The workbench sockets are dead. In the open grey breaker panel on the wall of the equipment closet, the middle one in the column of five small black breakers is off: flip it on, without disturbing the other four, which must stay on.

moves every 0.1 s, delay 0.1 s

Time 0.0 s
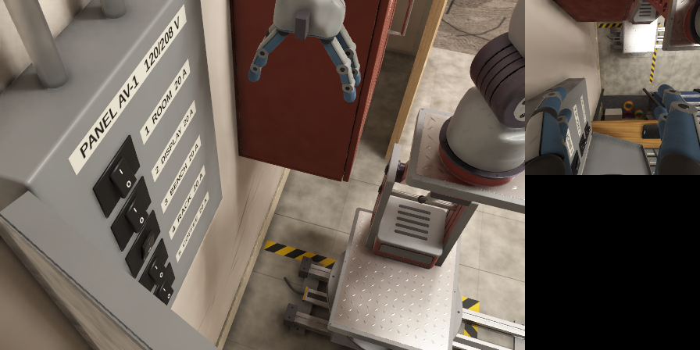C552 R516622394500600501596500471126t518426647i518574647m482574647r482426647e604532410

hold
Rt500508503i500496502m500496502r500504502
Rt500537510i500481507m500481507r500519507
Rt500569507i500458510m500458510r500542510
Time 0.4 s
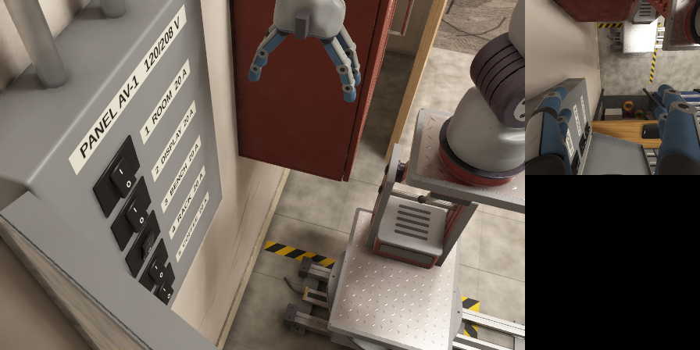C552 R516622394500600501596500471126t518427647i518573647m482573647r482427647e604532410

Rt500592489i500446508m500446508r500554508
Rt500580476i500450502m500450502r500550502
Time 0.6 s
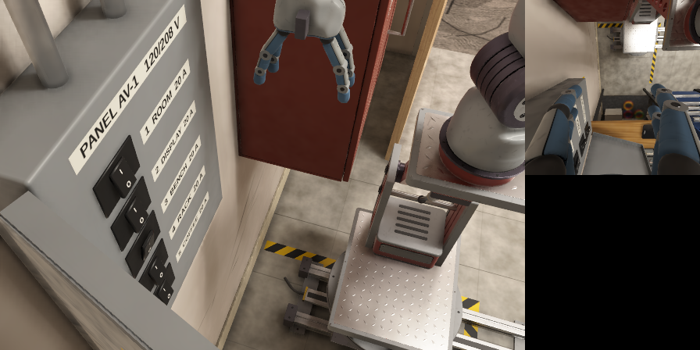C552 R516622394500600501596500471083t518459656i518558653m482558653r482442653e604532410

Rt500548478i500468499m500468499r500532499
Rt500522486i500491499m500491499r500509499
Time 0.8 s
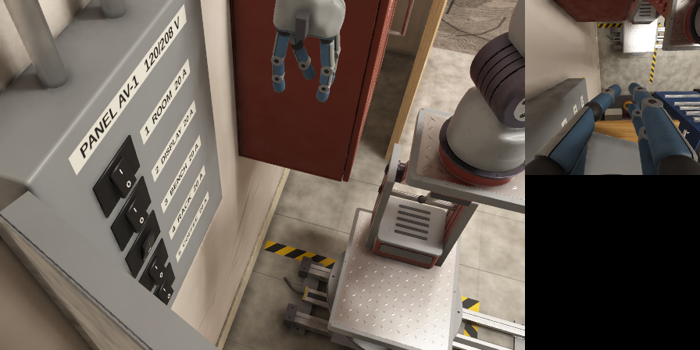C552 R516622394500600501596500471000t518520645i518528658m482519657r482481657e604532410

Rt499516488i500484498m500497499r500503499
Rt495506494i500473489m500496492r500504492
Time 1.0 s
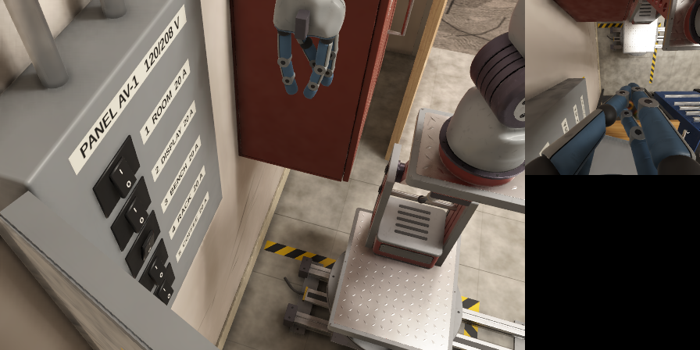C552 R516622394500600501596500471000t518522644i518531658m482512656r482488656e604532410

Rt488489501i500471473m500493475r500507475
Rt486481502i500480457m500499458r500501458
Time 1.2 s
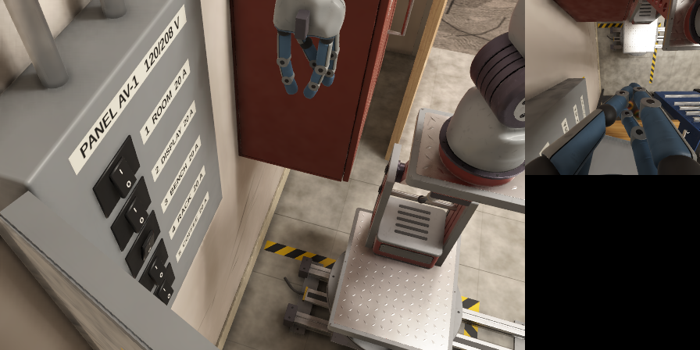C552 R516622394500600501596500471000t517522644i518530657m482511654r482489654e604532410

Rt487480501i500486459m500504463r500496463
Rt494486501i500496472m500502475r500498475
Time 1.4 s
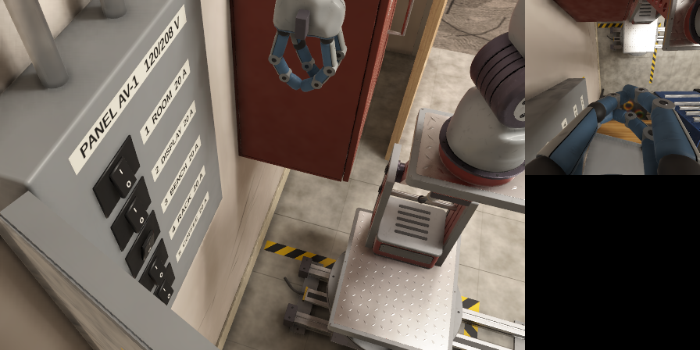C552 R516622394500600501596500471000t505510645i518511631m482506627r482494627e604532410

Rt496492500i500504488m500503492r500498488
Ri500502494m500503497r500498495
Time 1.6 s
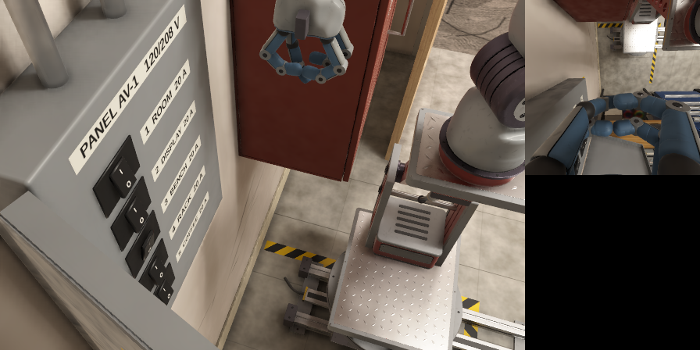C552 R516622394500600501596500471000t502501645i518511614m482509612r482491612e604532410

Rt499499500m500502497
R499501497501500502500t500501500
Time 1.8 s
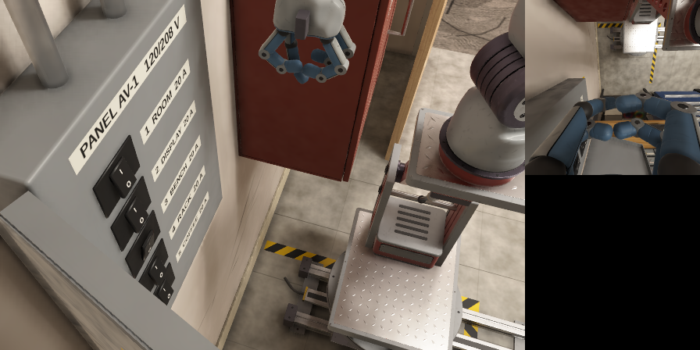C552 R516622394500600501596500471000t500499646i518512611m482510611r482491609e604532410

R497502493502500504500t500501501r500499500
R495503487505501508500i500499500
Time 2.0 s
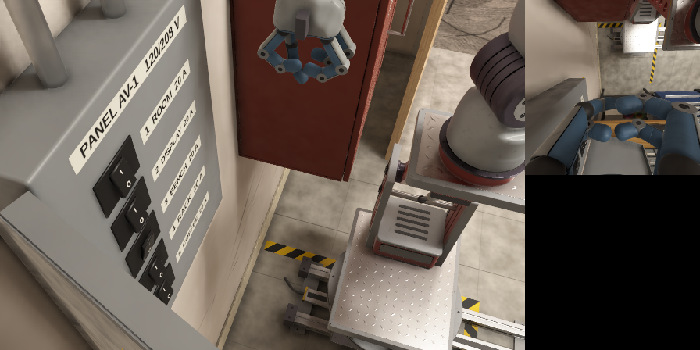C552 R516622393499600501596501471000t500499646i518512609m482511609r482490608e605532410

R492504481507501512500
R491505476508501515500t500501500i500499499
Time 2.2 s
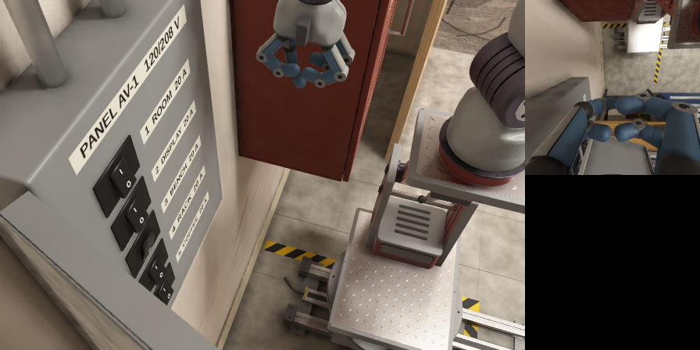C552 R515623391494600504595507470000t500499646i518512609m482511608r482489608e605532410

R490506474508501516500t500501500
R490506473509501516500
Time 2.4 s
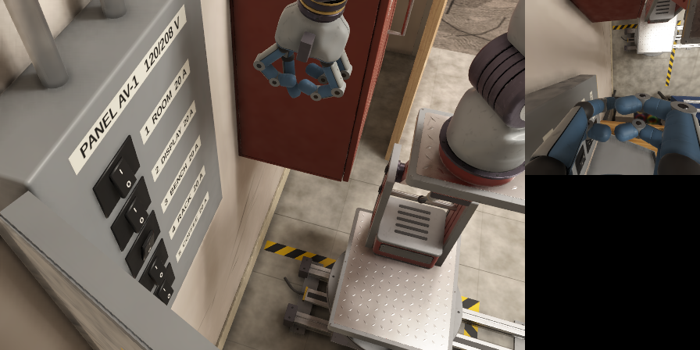C552 R512624386483598510594519470000t500499647i518512609m482511608r482489608e606532410

R489506474509501517500
R489507474508500517500
